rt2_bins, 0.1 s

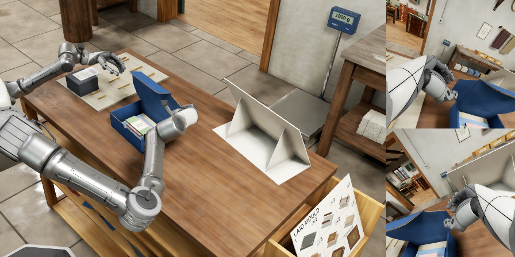R 711 -192 214, 28 83 -48, 95 -31 2, 27, tips 15 29 135, 25 72 135, 6 72 135, -11 73 131. L 699 212 211, 32 -81 -49, -94 -34 -5, 27, tips 15 -29 135, 24 -72 136, 6 -73 135, -12 -73 131. Base. Camera -165 -1187 1189, 54 56 -63, 75 -67 5

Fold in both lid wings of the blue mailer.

0 131 136 125 129 128 131 189 128 128 128 128 128 128 128 128 128 128 128 128 137 123 127 126 129 120 189 128 128 128 128 128 128 128 128 128 128 128 128 128 128 128
